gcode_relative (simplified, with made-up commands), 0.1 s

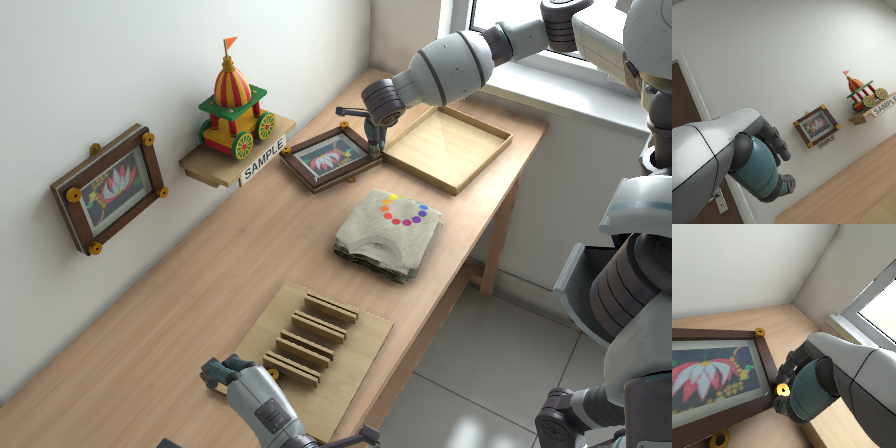R 749 -373 52, 1 1 -100, 38 -93 -1, 16, tips 21 40 153, 34 77 154, 9 75 153. L 534 472 248, 75 -15 -64, -63 13 -77, 24, tips 21 -35 153, 30 -80 155, 6 -80 155. Base. Camera 115 820 1112, 38 -60 -71, -85 -53 -1

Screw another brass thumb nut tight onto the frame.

T1 G91 G1 X0.4 Y0.0 Z0.1 A0.0 B0.0 C-11.4 S0.7
T2 G91 G1 X0.0 Y0.0 Z0.0 A0.0 B0.0 C0.0 S24.3
